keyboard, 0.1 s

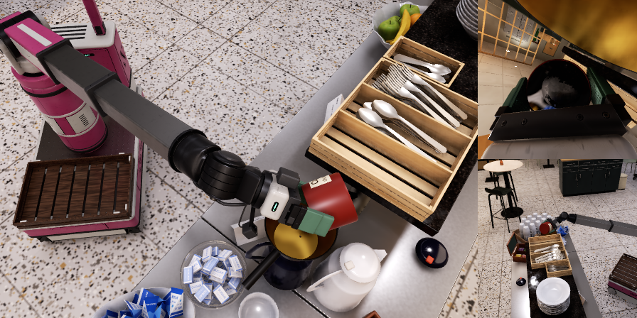R 141 592 260, 93 27 -24, 4 60 80, 91. Camera 950, 0 85 53, 100 0 0

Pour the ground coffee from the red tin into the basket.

> a2 s1 i1 l2 x10
